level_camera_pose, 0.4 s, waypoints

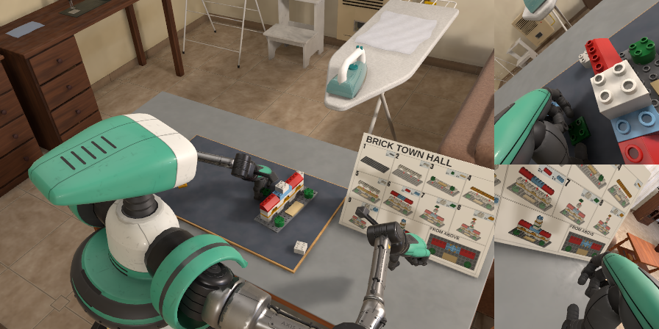R 334 1046 807, 0 100 1, 88 0 48, 19, tips 17 23 106, 17 70 108, 6 43 74, -10 40 66, -21 39 60. L -30 1135 1205, 0 100 0, -48 0 -88, 26, tips 16 -19 106, 16 -75 108, 7 -44 74, -10 -40 66, -21 -39 60. Base. Camera 1148, -5 64 77, 100 8 0
R583762452500600501588500548019t500500500i500500500m500500500r500500500l500500500 L493784551500600500452500412026t500500500i500500500m500500500r500500500l500500500 B500500500

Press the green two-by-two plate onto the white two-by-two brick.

R583761452501600501588499548019t500499500i500501500 L493785551501600500452500412024t500498500i500503500r500499499
